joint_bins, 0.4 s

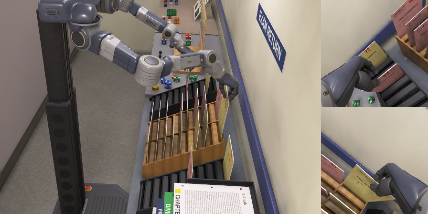R joints 26 77 -91 64 60 -48 39, 668 -102 1141, 0 11 -99, 99 15 2, 0, tips 15 40 124, 21 53 126, 4 53 124, -12 49 122, -28 50 110. L joints 76 72 -114 82 65 -28 14, 508 386 1025, 0 0 -100, -99 11 0, 14, tips 16 -32 125, 22 -62 126, 4 -61 125, -12 -62 122, -28 -64 109. Torso joints 822. Base. Camera 422 -1627 2014, -3 85 -53, 100 5 3

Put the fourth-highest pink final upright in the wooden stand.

127 121 127 118 127 136 122 0 128 128 128 128 128 128 128 128 128 128 128 128 128 128 128 127 117 124 118 124 135 124 38 128 128 128 128 128 128 128 128 128 128 128 128 128 128 128 128 128 128 128
